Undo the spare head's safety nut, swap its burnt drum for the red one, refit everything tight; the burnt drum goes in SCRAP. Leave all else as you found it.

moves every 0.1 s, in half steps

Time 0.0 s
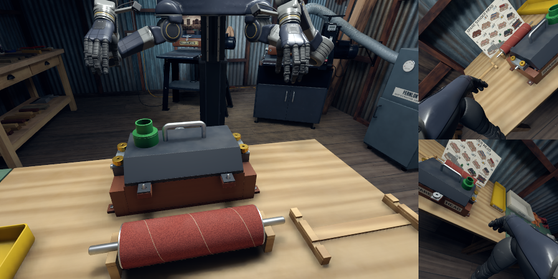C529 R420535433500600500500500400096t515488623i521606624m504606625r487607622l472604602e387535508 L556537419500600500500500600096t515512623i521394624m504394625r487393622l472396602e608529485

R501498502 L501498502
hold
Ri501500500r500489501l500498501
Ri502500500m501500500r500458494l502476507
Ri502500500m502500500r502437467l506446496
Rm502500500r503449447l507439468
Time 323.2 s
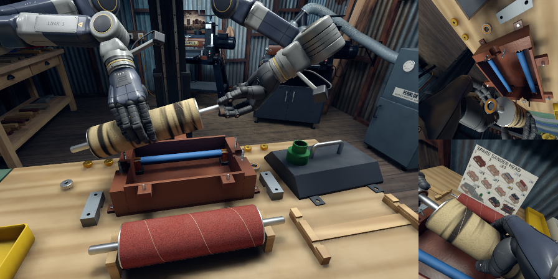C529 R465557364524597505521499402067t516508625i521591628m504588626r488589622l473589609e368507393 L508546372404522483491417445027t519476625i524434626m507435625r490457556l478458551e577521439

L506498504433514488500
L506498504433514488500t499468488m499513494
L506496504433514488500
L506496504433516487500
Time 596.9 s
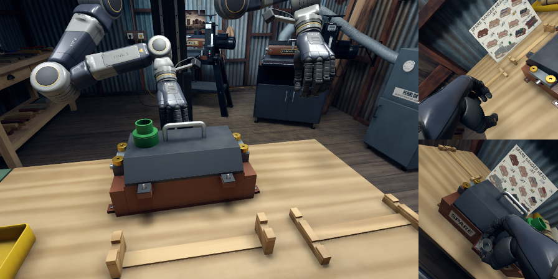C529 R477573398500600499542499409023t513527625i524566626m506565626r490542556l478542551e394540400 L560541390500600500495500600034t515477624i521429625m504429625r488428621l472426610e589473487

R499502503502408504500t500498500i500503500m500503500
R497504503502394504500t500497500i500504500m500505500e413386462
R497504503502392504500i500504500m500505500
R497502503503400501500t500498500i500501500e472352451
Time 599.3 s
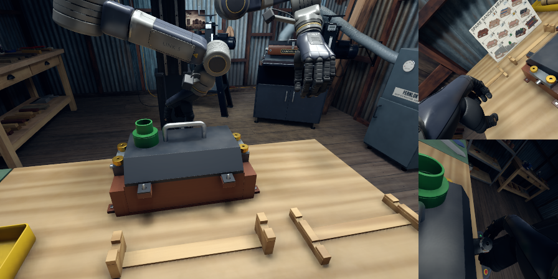C529 R478574398502600500406502533033t515523624i524571625m507570625r490540566l479539560e435495378 L560542390500600499495500600034t515477624i521429625m504429625r488428621l472426610e590474487

R496498502498436501500t500505500i500495500m500495500
R498500501500474500500
R498500501500496500500t500505500i500494500m500495500
R498500501t500505500i499500500m500500499
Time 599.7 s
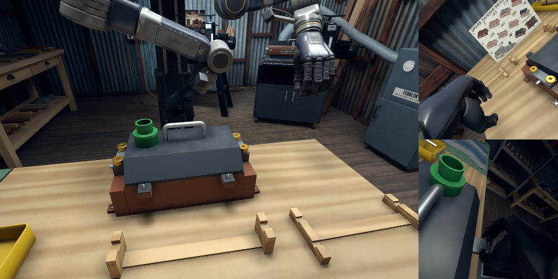C529 R478574398501600500401501514025t515527625i524567626m506567626r490540566l479539560e439493379 L560541390500600499495501600034t515477624i521429625m504429625r488428621l472426610e590473487

Rt500503499i499497499m500498499
Rt501509497i499494498m500495498r500500498l500501498
Rt502514495i499490497m499491497r500500497l501500497
R498500501499520498500t502516495i499489497m499490496l501500497
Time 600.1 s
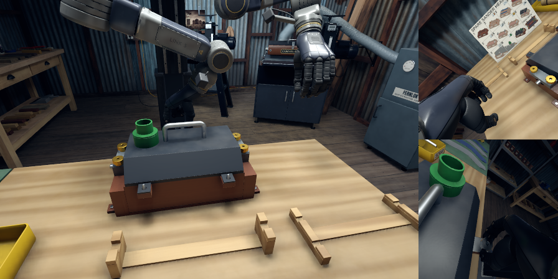C529 R478574398501600499401501516022t515529624i524567625m506566625r490541563l479539557e439493379 L560541390500600499495500600034t515477624i521429625m504429625r488428621l472426610e590474487

R498500501499552498500m500491497r500500497l501501497e475512494
R498498501500580500500t501510498i499493499m500494499r500500497l501500497
R498498501502598499500l500500498e444518488
R496500502501606497500m500494498r500500497l500500498
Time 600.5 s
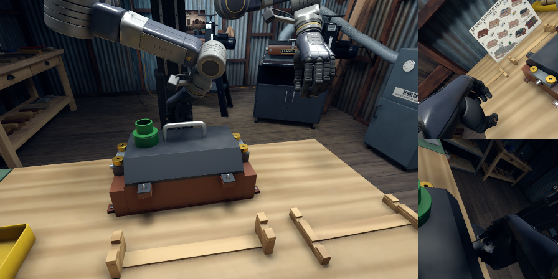C529 R478574398501600499430502572022t514529624i524566626m506566626r491540560l479539554e430497377 L560542390500600499495501600034t515477624i521429625m504429625r488428621l472426610e590474487

R496500502499608498500l500500498e414518490
R496500502499608498500t503513497i498493498r499501497l500501498
R496500502501608497500t503511497i499494498l500501498e398512502
R496498502501608497500t503512497
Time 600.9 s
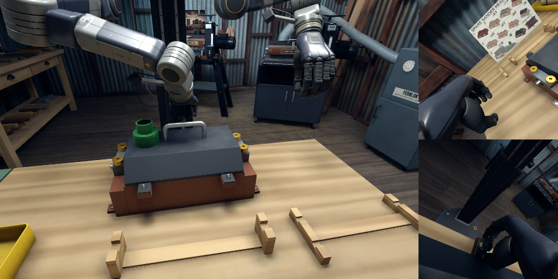C529 R478574398501600498506502600022t514528624i524566625m507565625r490541557l479541552e410500376 L560541390500600499495500600034t515477624i521429625m504429625r488428621l472426610e589474487

R496498502499608498500t503514496i499493498m499494498r500501499l500501499e394502517
R496500502499608498500t503516496i498492498m499493498
R497500503501608497500t503517495m500493497r500501499l500501499e409484526
R497498503501594497500r500501499
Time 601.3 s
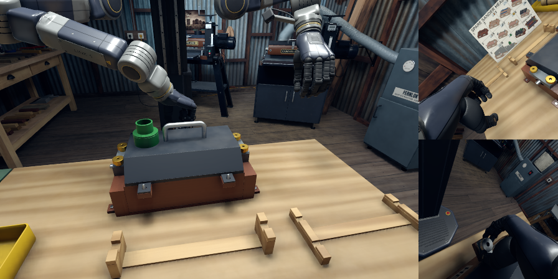C529 R477574398500600498576502564022t513529624i524566626m506566625r490542556l478542551e388499381 L560541390500600499495501600034t515477624i521429625m504429625r488428621l472426610e589474488

R497498503499570498500t503515496m500494498
R500498500499556498500t506516496m500491497e489446500
R501498497499554498500t508516496e510426493
R500500500500550500500m500490496
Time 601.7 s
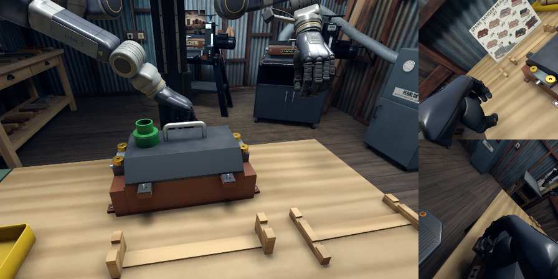C529 R477574398499600498596501526022t515529624i524565625m506566625r490542556l478542551e385487381 L560541390500600500495500600034t515477624i521429625m504429625r488428621l472426610e590474487

R499500503502546499500t504512497i498494498m500493497e512466497
R498500505502542499500t502511497m500494498e477534508
R498498505502542499500t502512496
R498498505500542500500t503514496i499493498m500493498
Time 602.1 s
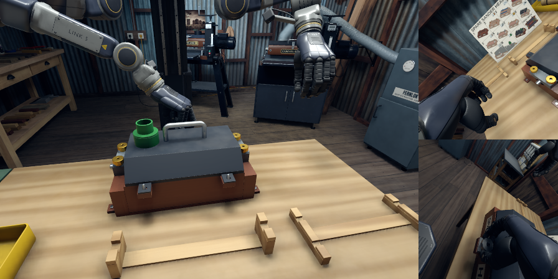C529 R477574398499600499600501495022t515529624i524566625m506566626r490542556l478542551e382490383 L560541390500600500495500600034t515477624i521429625m504429625r488428621l472426610e589474487

R498500505500544500500t504516495i499492498m500491497
R500500504500566500500
R500500504500590500500
R500498504499604498500e546646543
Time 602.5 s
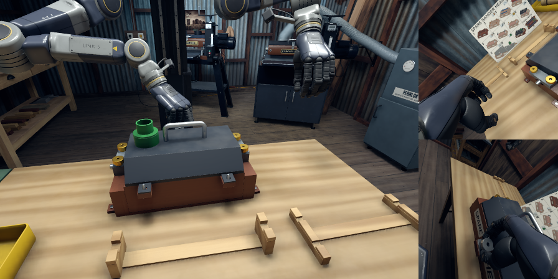C529 R477574398500600500583500444022t515529624i524565625m506566626r490543556l478542551e378516391 L560541390500600500495500600034t515477624i521429625m504429625r488428621l472426610e589473488

R502498504499610498500
R499500503500602500500e600596523
R499500503501588502500t504514496i499494498m499493496e597566516
R498502501502530504500t502505499i499497499m499496498
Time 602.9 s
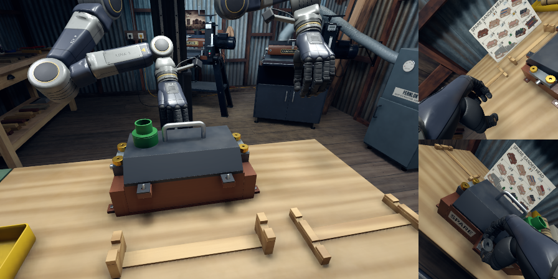C529 R478573398501600498531498405022t513529624i524565625m507567626r490543556l478542551e396538396 L560541390500600499495501600034t515477624i521429625m504429625r488428621l472426610e589473487

R496502502502462504500t501499500i500501500m500500499
R496502500503418503500t501498500i500502500m500502500e415422472
R496504502503398503500t499497500i500503500m501504500
R497504503502392504500t499497500i500503500m501505500e428368467
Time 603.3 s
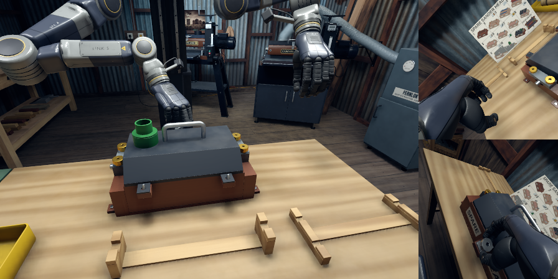C529 R477574398499600498580499441027t514526624i524568625m506568626r490543556l478542551e383524392 L560541390500600499495500600034t515477624i521429625m504429625r488428621l472426610e589474487

R498504505503394503500m501505500
R498500501503416501500t500499500
R497498499502444499500m501503500
R498498501502460499500e534406474
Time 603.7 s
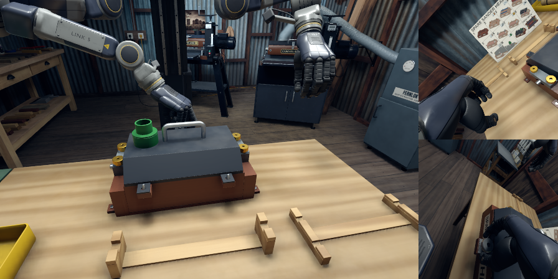C529 R477574398499600499600501493031t514524624i524570625m507572626r490543556l478542551e380495384 L560542390500600500495500600034t515477624i521429625m504429625r488428621l472426610e590473487

R498500501500464500500m500501500r500498503l500499501
R498500501500466500500t501499500i500501500m499499500r500498506l501498505e549418482
R499498498500466500500r500499505l500498504e535448491
R499498498500462500500r500500503e500512500
